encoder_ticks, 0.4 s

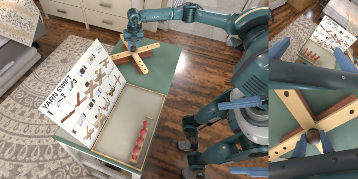R joints 69 48 -67 64 -105 91 95, 555 -395 90, 0 1 -100, -99 -15 0, 32. L joints 40 90 21 141 -86 87 62, 335 298 463, 86 -9 -50, 1 -98 21, 110. Torso joints 445. Base. Camera 523 433 777, 1 -60 -80, -100 -5 2
2835,2595,1290,2782,850,3082,3125,32,2507,3069,2290,3657,1074,3038,2753,110,445,0,0,2048

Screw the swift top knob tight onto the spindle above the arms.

2817,2585,1326,2777,826,3098,3697,0,2507,3069,2290,3657,1074,3038,2753,110,445,0,0,2048
